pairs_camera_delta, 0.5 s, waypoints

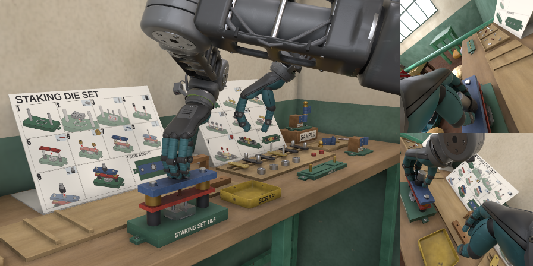R 138 -16 1015, 0 98 18, -97 -4 24, 28, tips 15 25 124, 21 68 125, 4 68 126, -12 69 122. L -43 76 851, 0 98 19, 49 -16 86, 30, tips 14 -24 124, 21 -70 126, 4 -68 125, -12 -61 122. Base. Camera 354, 0 -98 -18

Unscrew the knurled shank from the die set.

R: position x=+0 y=-1 z=+1 grip=+1 thumb thumb_x=+0 thumb_y=+0 thumb_z=+0 index index_x=+0 index_y=+0 index_z=+0 middle middle_x=+0 middle_y=+0 middle_z=+0 ring ring_x=+0 ring_y=+0 ring_z=+0 | L: position x=+0 y=+0 z=+2 rotation rx=-0.3 ry=+0.2 rz=-0.1 grip=+10 thumb thumb_x=+1 thumb_y=+4 thumb_z=+0 index index_x=+0 index_y=-5 index_z=-1 middle middle_x=+0 middle_y=-7 middle_z=+0 ring ring_x=+0 ring_y=-13 ring_z=+0 | base forward=+0 left=+0 turn_left=+0.0
